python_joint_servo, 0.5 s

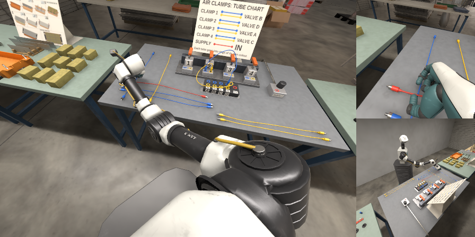R joints 56 -4 59 -16 -65 61, 757 -209 38, 37 34 -86, 67 -74 -1, 13, tips 17 27 106, 17 67 107, 6 43 74, -10 40 66, -21 39 60. Torso joints 266. Base. Camera 103 -48 503, 43 -38 -82, -59 -80 6
arm.servo_j([0.981, -0.072, 1.032, -0.271, -1.137, 1.067])
arm.gripper.move(0.013)
arm.move_thumb(0.017, 0.027, 0.106)
arm.move_index(0.017, 0.067, 0.107)
arm.move_middle(0.006, 0.043, 0.074)
arm.move_ring(-0.010, 0.040, 0.066)
arm.move_little(-0.021, 0.039, 0.060)
torso.move(0.266)
base.move(0.000, 0.000, 0.000)

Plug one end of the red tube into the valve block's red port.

arm.servo_j([1.124, -0.108, 0.664, -0.335, -0.924, 1.161])
base.move(0.000, 0.000, 0.001)
